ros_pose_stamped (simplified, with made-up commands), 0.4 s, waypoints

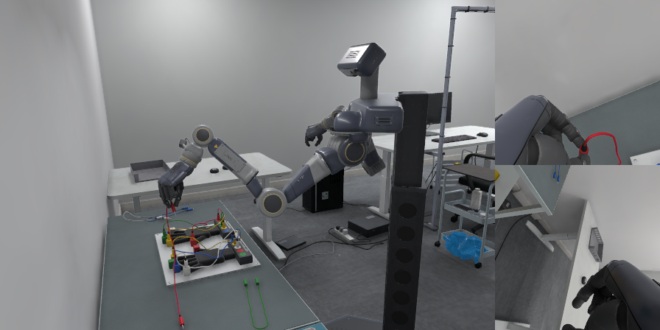R 321 -445 1073, 20 -61 -77, 95 31 0, 11, tips 15 28 124, 15 65 125, 6 44 74, -10 40 66, -21 39 60. L 593 467 1054, 4 -2 -100, -58 -81 -1, 1, tips 14 -35 124, 16 -57 125, 7 -45 64, -10 -43 57, -22 -41 52. Base. Camera -34 1383 1451, 36 -90 -25, -93 -36 -4
right_pose: {position: {x: 0.3211, y: -0.4452, z: 1.0729}, orientation: {x: 0.551, y: 0.761, z: -0.199, w: 0.277}}
right_gripper: {position: 0.0114}
right_thumb: {thumb_x: 0.0151, thumb_y: 0.0280, thumb_z: 0.1243}
right_index: {index_x: 0.0151, index_y: 0.0653, index_z: 0.1254}
right_middle: {middle_x: 0.0064, middle_y: 0.0436, middle_z: 0.0743}
right_ring: {ring_x: -0.0098, ring_y: 0.0404, ring_z: 0.0658}
right_little: {little_x: -0.0215, little_y: 0.0389, little_z: 0.0596}
left_pose: {position: {x: 0.5927, y: 0.4666, z: 1.0541}, orientation: {x: 0.952, y: -0.307, z: 0.020, w: 0.003}}
left_gripper: {position: 0.0007}
left_thumb: {thumb_x: 0.0140, thumb_y: -0.0353, thumb_z: 0.1238}
left_index: {index_x: 0.0160, index_y: -0.0574, index_z: 0.1251}
left_middle: {middle_x: 0.0069, middle_y: -0.0446, middle_z: 0.0640}
left_ring: {ring_x: -0.0099, ring_y: -0.0426, ring_z: 0.0574}
left_little: {little_x: -0.0221, little_y: -0.0412, little_z: 0.0520}
base: {forward: 0.0000, left: 0.0000, turn_left: 0.000}

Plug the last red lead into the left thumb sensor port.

right_pose: {position: {x: 0.3211, y: -0.4452, z: 1.0728}, orientation: {x: 0.552, y: 0.761, z: -0.199, w: 0.277}}
right_gripper: {position: 0.0117}
right_thumb: {thumb_x: 0.0151, thumb_y: 0.0280, thumb_z: 0.1245}
right_index: {index_x: 0.0149, index_y: 0.0650, index_z: 0.1254}
right_middle: {middle_x: 0.0063, middle_y: 0.0435, middle_z: 0.0740}
right_ring: {ring_x: -0.0098, ring_y: 0.0406, ring_z: 0.0657}
right_little: {little_x: -0.0213, little_y: 0.0390, little_z: 0.0594}
left_pose: {position: {x: 0.6087, y: 0.3870, z: 0.9988}, orientation: {x: 0.959, y: -0.239, z: 0.149, w: 0.037}}
left_gripper: {position: 0.0000}
left_thumb: {thumb_x: 0.0146, thumb_y: -0.0414, thumb_z: 0.1219}
left_index: {index_x: 0.0170, index_y: -0.0514, index_z: 0.1231}
left_middle: {middle_x: 0.0068, middle_y: -0.0446, middle_z: 0.0642}
left_little: {little_x: -0.0218, little_y: -0.0412, little_z: 0.0520}
base: {forward: 0.0001, left: -0.0001, turn_left: 0.000}
